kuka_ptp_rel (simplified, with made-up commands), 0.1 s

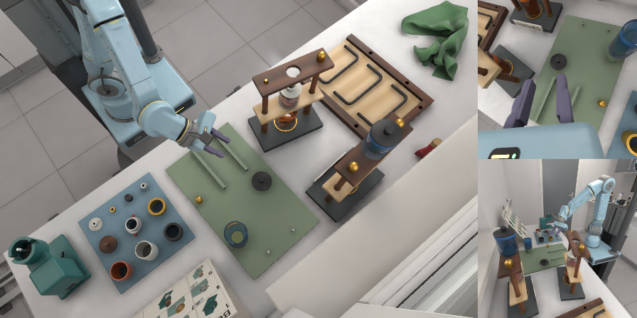R joints -59 12 -61 128 87 41 56, 529 110 214, 66 44 -61, 56 -83 0, 32. Torso joints 459. Base. Camera 853 -21 1055, -31 18 -93, 61 79 -5

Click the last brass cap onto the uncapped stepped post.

PTP_REL {A1 2.82, A2 2.48, A3 0.11, A4 2.43, A5 4.33, A6 3.48, A7 -6.34}
